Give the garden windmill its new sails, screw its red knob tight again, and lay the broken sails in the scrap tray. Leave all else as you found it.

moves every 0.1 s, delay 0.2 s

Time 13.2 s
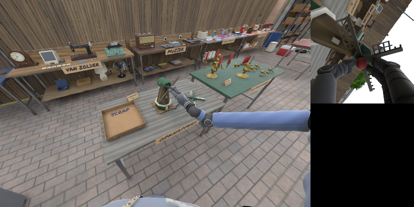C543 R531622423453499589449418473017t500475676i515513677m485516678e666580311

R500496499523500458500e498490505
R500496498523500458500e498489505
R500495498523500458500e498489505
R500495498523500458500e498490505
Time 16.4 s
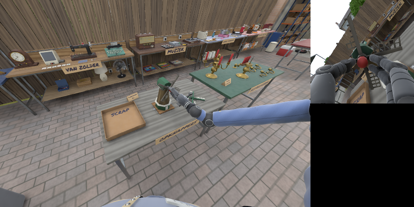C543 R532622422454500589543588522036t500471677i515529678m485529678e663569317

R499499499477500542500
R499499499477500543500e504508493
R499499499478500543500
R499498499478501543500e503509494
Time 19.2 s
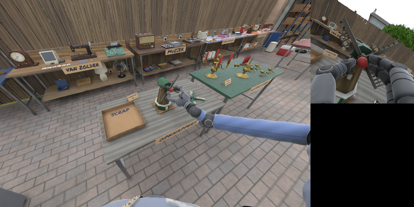C543 R532622422454500589578454541035t500471677i515529678m485528678e668595301

Rt500505500i500496500m500495500
Rt500505500i500496500m500495500
Rt500499500i500496500m500495500
Rt500499500i500496500m500495500
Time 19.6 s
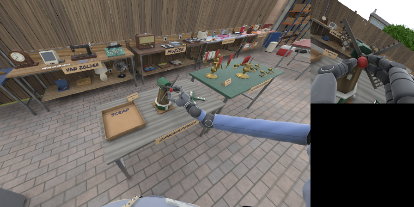C543 R532622422454500589578453541027t500474677i515525678m485524678e668595301

Ri500496501m500499500
R499499499i500496500
Ri500495500
Ri500494500
Rt500508498i500495498m500494498
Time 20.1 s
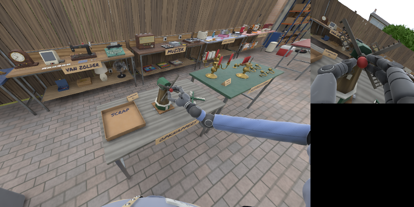C543 R532622422454500589578453541025t500473677i515520678m485522679e668595301

Rt500516494i500489495m500487495
Rt500524490i500483492m500482493
R499499499506500487500t500521491i500484493m500484494e501495501
R499499498516500470500t500522491i500483493m500483494
R499499498521500461500t500525489i500481492m500481493e501491504
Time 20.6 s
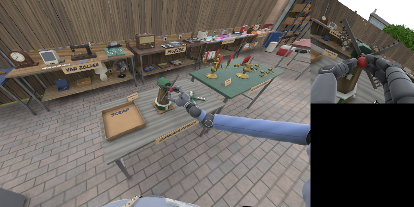C543 R532622423454500589577451540020t500476676i515518678m485519677e668595301

R500498498522500458500m500480492
R500498498522499458500e501490503
R500498498522499458500
R500498498522500458500e501489504
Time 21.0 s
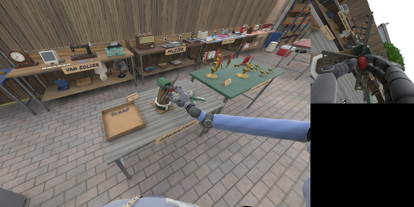C543 R532622422454500589534408518019t500476676i515517677m485519677e668592303

R499498498522500458500
R499498498522500458500
R500498498522500458500e501490503
R500498498522499458500
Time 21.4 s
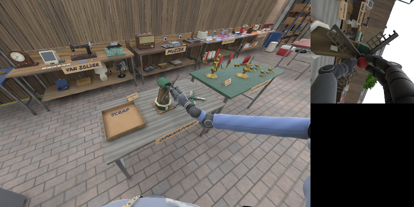C543 R532622422454500589472405485019t500476676i515517677m485519677e667588305

R500498498522500458500e501488504
R499498498522500458500
R499497498522500457500
R499497497522500458500e500489504
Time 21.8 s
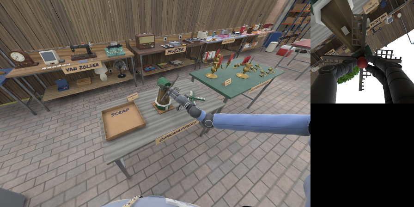C543 R532622422454499589424449460019t500476676i515517677m485519677e667584308

R499498497522500458500
R499498498522500458500e499489505
R499498497522500458500
R499498497523500458500
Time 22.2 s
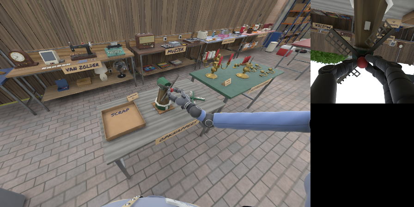C543 R532622422453500588413519454019t500476676i515517677m485519677e667580309

R499498497523500458500e498492505
R499498497522500458500
R499498497522500458500e498490505
R499498497522500458500
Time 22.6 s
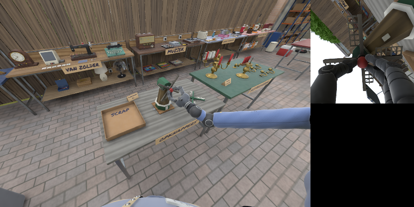C543 R532622422453500588446579472019t500476676i515517677m485519677e666577312

R499498497522500458500e498490505
R499498497522500459500
R499499497523499458500e497492505
R499498497523499458500
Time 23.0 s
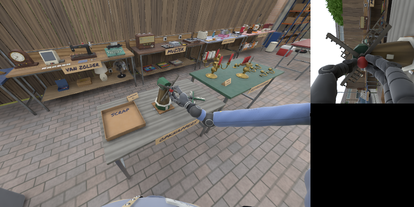C543 R532622422454500589506600503019t500477676i515517678m485519677e665572315

R499499497522500458500e496490507
R500499497520500462500
R500498498512500478500
R500498498504500493500
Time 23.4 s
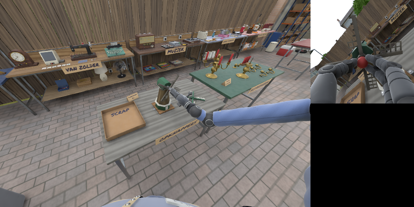C543 R532622422454500589562571532019t500477676i515517677m485519677e663568318

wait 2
Rt500518493i500486494m500487495
Rt500505499i500496499m500496499
R500499497500500501500t500499500i500501500m500501500
R500499498499500502500t500498500i500502500m500502500
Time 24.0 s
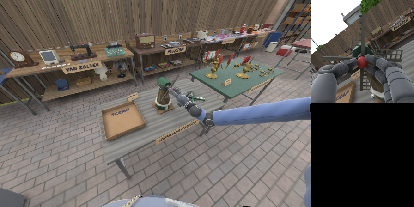C543 R532621422454501589571560537019t500476676i515517678m485519677e663566318

R499498498499500503500t500497499i500503499m500503499
R499498498498500504500t500497500i500505500m500505500
R499499499496500507500t500495500i500509500m500506500
R499499499494500511500t500498500
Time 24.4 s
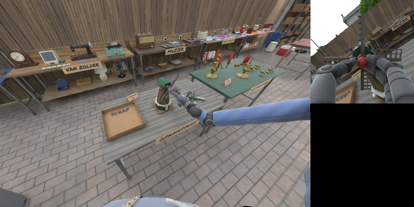C543 R532621422454500589569563536026t500473676i515521678m485523677e663567318

R499499499488500523500i500504500e502503497
R499499499481500536500t500501500
R499498500478500542500e505509492
R499499499477501542500
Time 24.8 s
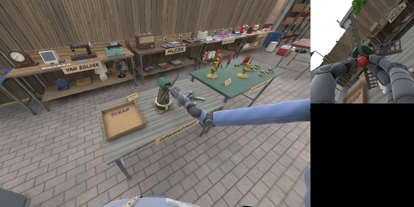C543 R532622422453500588548584525035t500470676i515528678m485528678e663568317

R499499499478501542500e503510494
R499498499478500542500
R499499499478500542500e504508493
R499498499478500542500
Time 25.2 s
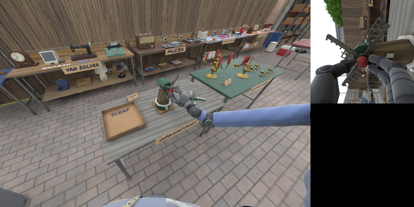C543 R532622422454500589486599493035t500471676i515528678m485528678e665573315

R499498499478500543500e504508493
R499499499477500542500
R498499499477500542500
R499499498477501542500e502510494
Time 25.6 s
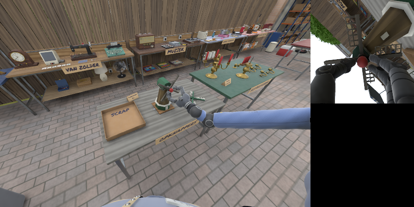C543 R532622422453500588431563464035t500471676i515528678m485528678e666577312

R499498499478501542500
R498498499478500542500e502508494
R499499499478500543500
R499499499478500543500e503506494
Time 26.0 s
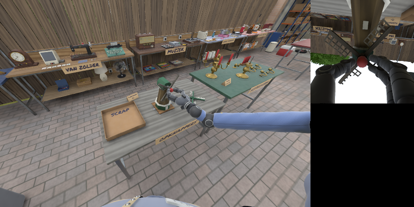C543 R532622422454500589411495454035t500471676i515528678m485528678e667581309

R499499499478500542500
R499498499477500542500
R499499499477500542500e502509493
R499499499478501542500e502506495
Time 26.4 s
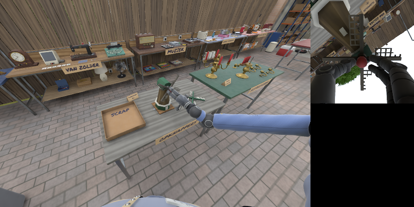C543 R532622422454500589437430467035t500471676i515528678m485528678e667585307

R499499499478501542500
R499499499478500542500e502507494
R499498499478500542500
R499497499478500543500e502507494
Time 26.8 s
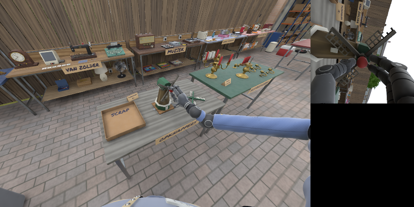C543 R532622422454500589495400497035t500471676i515528678m485528678e668589305

R499499498477500543500
R499498499478500542500e501507494
R499499499478500541500
R498499499485500529500
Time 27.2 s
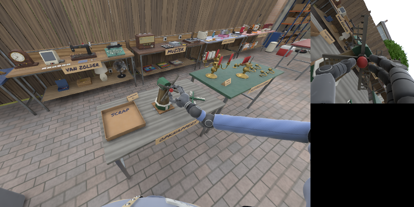C543 R532622422454500589555422529035t500471676i515528678m485528678e668592303

R498499499494500512500
hold
R499498499500500500500
hold
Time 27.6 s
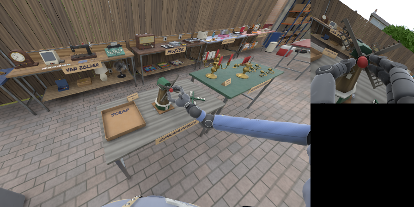C543 R532622422454500589578452541035t500471676i515528678m485528678e668595301

Rt500501500i500499500m500499500
Rt500504500i500496500m500496500
hold
Rt500504500i500496500m500496500
Rt500504500i500496500m500496500
Rt500499500i500496500m500496500
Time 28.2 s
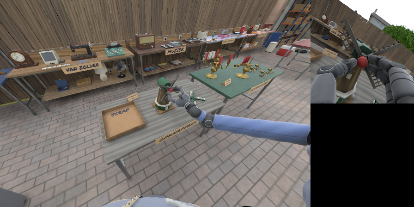C543 R532622422454500589578452541028t500474676i515525678m485525678e668595301

Ri500496500m500496500
Ri500496500m500496500
Ri500495500m500496500
Rt500502500i500499500m500499500
Rt500513496i500492497m500492497
Rt500522491i500485493m500485493
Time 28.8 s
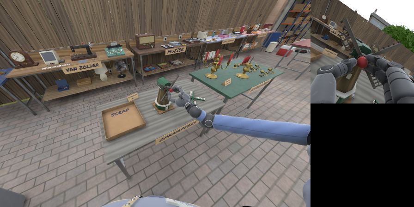C543 R532622422454500589578452541024t500473677i515519678m485520678e668595301

Rt500525489i500481492m500480492
R500499499507500487500m500481492e501495502
R500499498516500470500i500482493m500480492
R500499498521500461500t500523491m500481493
R500498498522500458500t500524490m500480492e501490503
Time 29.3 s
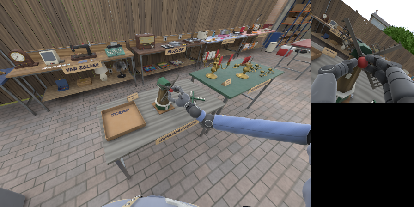C543 R532622422454500589574444538018t500477675i515517677m485518677e668594302

R500498498522500458500
R500498498522500458500m500481492e501489504
R500498498522499458500
R500498498522499457500
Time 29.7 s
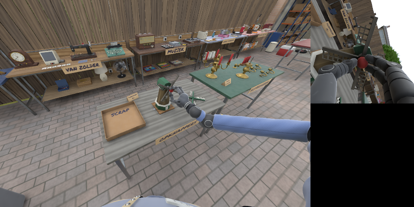C543 R532622422454500589526404513018t500477676i515517677m485518677e668591303

R500498498523500457500e500491504
R500498498523500458500
R500497498522500458500e500490504
R500497498522500458500
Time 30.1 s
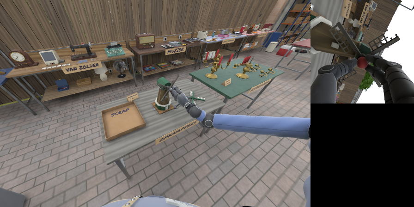C543 R532622422454500589464409481018t500476676i515516677m485518677e667587306

R500497498522500458500e500490504
R499497497523500458500
R499497497523500458500e500490504
R499497497522500457500
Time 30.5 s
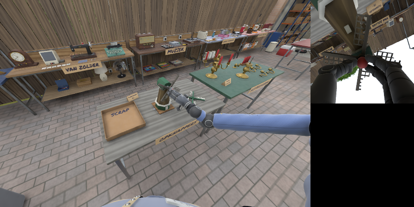C543 R532622422454500589420458458018t500476676i515516677m485518677e667583308

R499497497523500456500
R499497497523499456500e499490504
R499497497523499456500
R499498497524500456500e498489506
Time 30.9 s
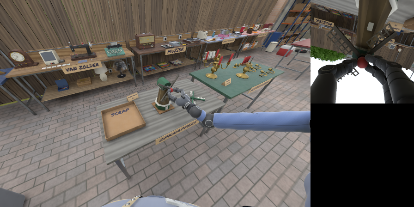C543 R532622422454500589415529456018t500476676i515516677m485518677e666580310

R499498497524500456500
R498498497523500456500
R499498497523500456500e498490505
R499498497523499457500
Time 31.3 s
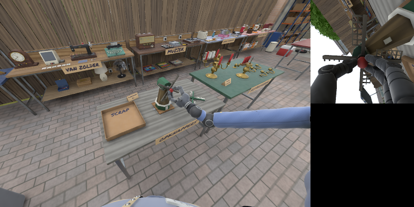C543 R532622422453500589455586477018t500477676i515517677m485518677e665575312

R499498497523499458500e498489505
R499499497522500458500
R499499497522500458500e497492505
R499499497523500458500
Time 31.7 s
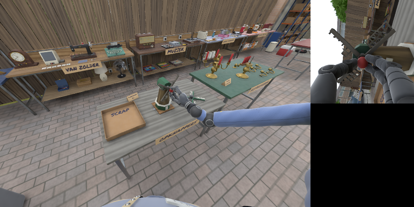C543 R532622422453500588518598509018t500477676i515517677m485518677e664571315

R499499497518500465500e498491504
R500499497509500482500
hold
hold
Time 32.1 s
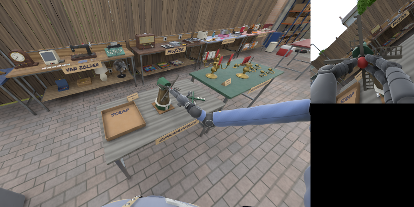C543 R532622422454500589568565535018t500477676i515517677m485518677e663567318

Rt500520492i500486495m500484494
Rt500508497i500495498m500494498
Rt500499500i500501500m500501500
R499499498499500501500t500498500i500502500m500502500
R499499498499500502500t500497500i500502500m500502500
R500499498498500504500t500496500i500503500m500503500
R500499499497500506500t500495500i500508499m500507499
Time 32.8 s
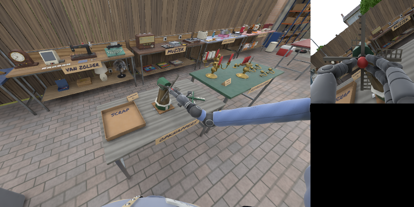C543 R532622422454500589570562536022t500475676i515519678m485521678e663567318

R499499499494500511500t500497501i500509500m500507500
R499499499487500524500t500500501i500506500m500504500e503506495
R499499499481500536500i500502501e503507495
R499499499478500542500
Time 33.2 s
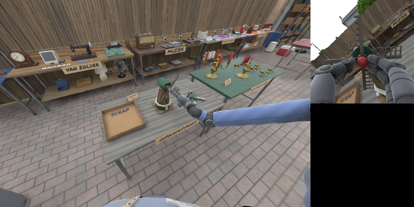C543 R532622422454500589562571532034t500470676i515526677m485527678e663568317

R499498499477501543500e504510493
R499498499477501543500
R498498499478500543500t500499500e504509493
R499500499477500543500
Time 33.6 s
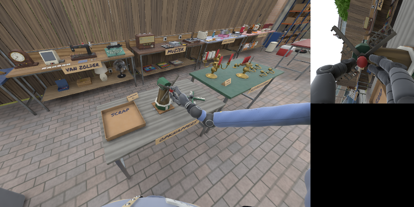C543 R532622422454500589509600504034t500471677i515528678m485528678e664572315

R499498499477500543500e504507493
R499498498478500543500
R499499499478500542500e502510494
R499499499477500542500
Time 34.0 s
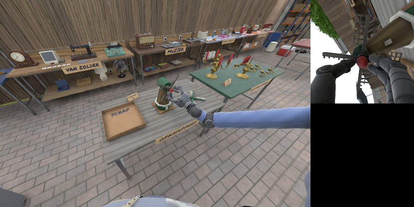C543 R532622422454500589447580472035t500470677i515528678m485528678e666576312

R499498499477500543500e503508493
R499499499477501543500
R499499499477501543500e502507495
R499499499477500543500
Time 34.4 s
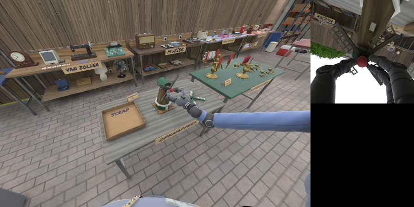C543 R532622422453500588413519454035t500470677i515528678m485528678e667580310

R499498499478500543500
R499498499478500543500e502508494
R499499499477500543500
R499498499477500543500e502507494
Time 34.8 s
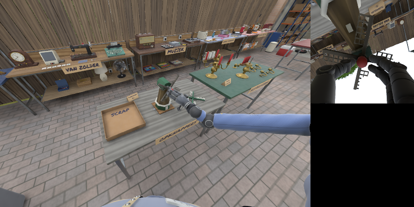C543 R532622422454500589425447461035t500470677i515528678m485528678e667585307

R499499498477500542500
R499498499478500543500e502507494
R499499499478501543500
R498499499477500543500
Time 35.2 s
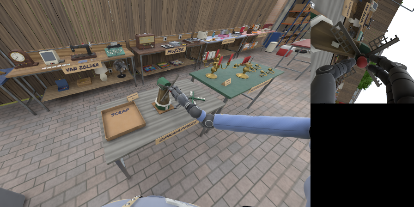C543 R532622422454500589476404488035t500470677i515528678m485528678e668588305

R498499499477500543500e502506494
R499498499477500542500
R499498499478500542500e501507495
R499499499484501532500
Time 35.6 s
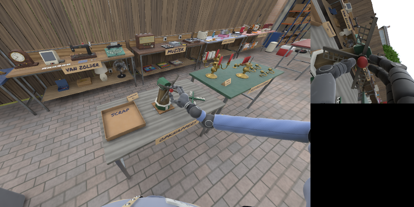C543 R532622422454500589540411521035t500470677i515528678m485528678e668592303

R499499499493500514500
hold
R499498499500500500500
hold
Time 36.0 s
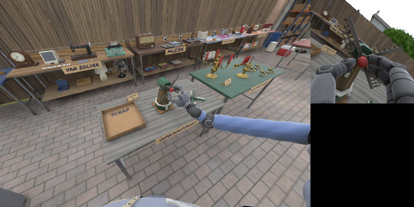C543 R532622422454500589574444538035t500470677i515528678m485528678e668594301

Rt500502500i500499500
Rt500506500i500495500m500496501
Ri500495500
Rt500506500i500495500m500495500
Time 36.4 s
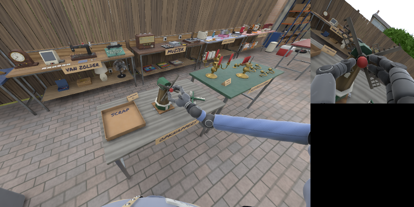C543 R532622422454500589574444538034t500471677i515528678m485528678e668594301

Rt500500499i500495500m500494500
Ri500495500m500494500
Ri500495500m500494500
Ri500494500m500500499
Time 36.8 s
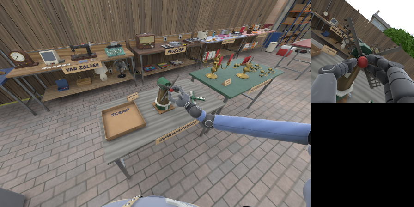C543 R532622422454500589574444538025t500474677i515521678m485522679e668594301

Ri500499500m500498499
Rt500511497i500493497m500490497
Rt500519493i500487494m500484494
R498499498506500489500t500519493i500486494m500484494
R499499498515500471500i500486494m500484494e500493503
R499499498521499460500t500522491i500483493m500481493
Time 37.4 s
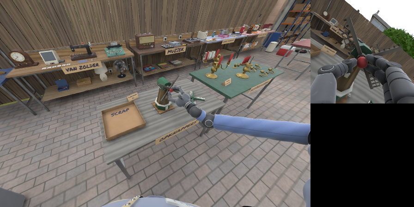C543 R532621422454500589573442538020t500475676i515517678m485519678e668594301

R499499498522499457500t500524490i500481492m500479492
R499499498522500458500t500526489i500480492m500478491e500492504
R499499498523500458500
R499499498523499457500e500491504
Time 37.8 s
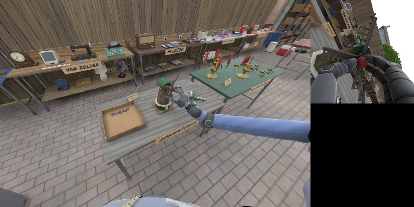C543 R532622422454500589526404514019t500475676i515517678m485518678e668591303

R499498498522499457500
R500498498522500458500e501488504
R500498498522500458500
R499498498522500458500
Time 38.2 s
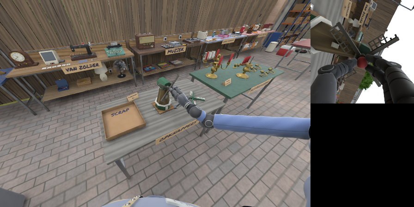C543 R532622422454500589463409480019t500475676i515517678m485518678e668588305

R500498498522500458500e500490504
R500498498522500457500
R499498498523500457500e500488505
R499497498523500458500
